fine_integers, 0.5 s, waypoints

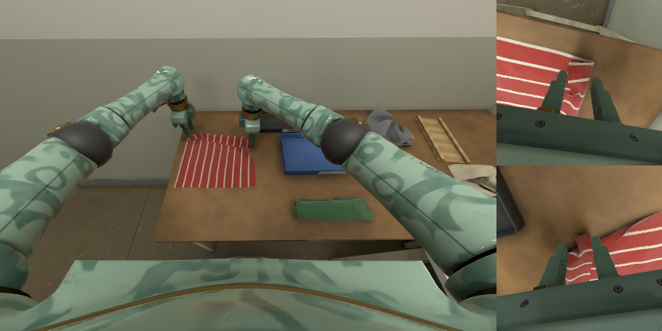R 577 -15 47, -1 -2 -100, -100 -1 1, 33. L 618 240 46, -1 0 -100, 100 0 -1, 33. Base. Head 0 58. Camera 141 0 545, 53 0 -85, 0 -100 0
57653,-1509,4706,22207,-21939,146,3267,61810,23959,4582,-22176,-22141,98,3315,0,0,0,17,10120

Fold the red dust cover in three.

54211,-1154,6712,22198,-21934,133,3267,56186,24325,6605,-22169,-22140,117,3315,-3,6,0,32,10116
